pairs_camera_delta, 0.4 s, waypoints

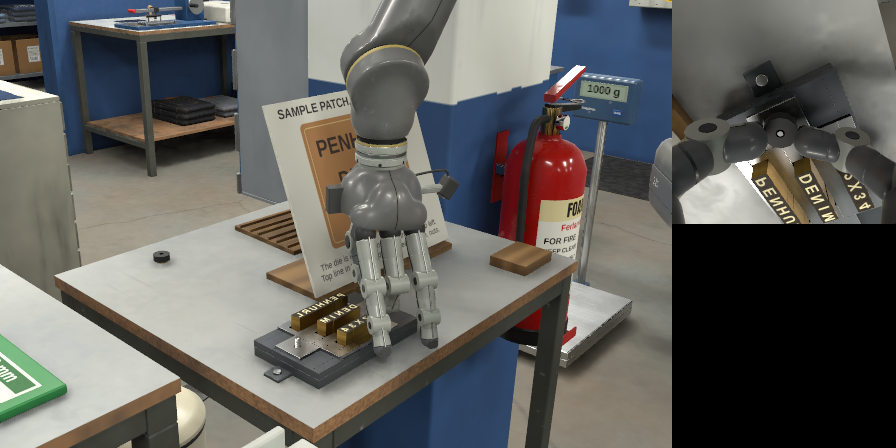R 49 93 915, -1 93 35, 30 34 -89, 17, tips 0 -23 158, 30 95 176, 0 17 160, -30 103 174. Base. Camera 446, 1 -94 -35

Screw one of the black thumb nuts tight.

position x=+0 y=+1 z=+0 rotation rx=+0.0 ry=+0.2 rz=+0.1 grip=+10 thumb thumb_x=+0 thumb_y=-5 thumb_z=+0 index index_x=+0 index_y=+3 index_z=-2 middle middle_x=+0 middle_y=+6 middle_z=+0 ring ring_x=+0 ring_y=+1 ring_z=-1 | base forward=+0 left=+0 turn_left=+0.0
